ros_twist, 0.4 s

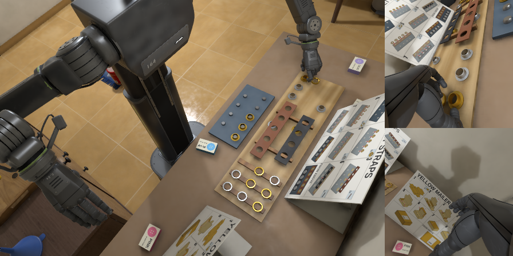R 330 -410 1196, 0 0 -100, 100 0 0, 81, tips 13 -10 103, 18 89 104, 3 90 105, -11 90 102, -24 88 86. L 383 452 806, 0 0 -100, -77 64 0, 27, tips 13 -12 91, 13 -66 92, 5 -36 62, -9 -34 55, -18 -33 50. Base. Camera 653 -322 1690, -46 28 -84, 72 67 -17

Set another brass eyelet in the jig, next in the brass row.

right_twist: {linear: {x: 0.000, y: 0.000, z: 0.000}, angular: {x: 0.00, y: 0.00, z: 0.00}}
right_gripper: {position: 0.081}
right_thumb: {thumb_x: 0.000, thumb_y: 0.000, thumb_z: 0.000}
right_index: {index_x: 0.000, index_y: 0.000, index_z: 0.000}
right_middle: {middle_x: 0.000, middle_y: 0.000, middle_z: 0.000}
right_ring: {ring_x: 0.000, ring_y: 0.000, ring_z: 0.000}
right_little: {little_x: 0.000, little_y: 0.000, little_z: 0.000}
left_twist: {linear: {x: 0.001, y: 0.000, z: -0.037}, angular: {x: 0.00, y: 0.00, z: 0.00}}
left_gripper: {position: 0.018}
left_thumb: {thumb_x: 0.003, thumb_y: -0.011, thumb_z: 0.000}
left_index: {index_x: 0.002, index_y: 0.017, index_z: 0.000}
left_middle: {middle_x: 0.000, middle_y: 0.000, middle_z: 0.000}
left_ring: {ring_x: 0.000, ring_y: 0.000, ring_z: 0.000}
left_little: {little_x: 0.000, little_y: 0.000, little_z: 0.000}
cmd_vel: {linear: {x: 0.000, y: 0.000}, angular: {z: 0.000}}
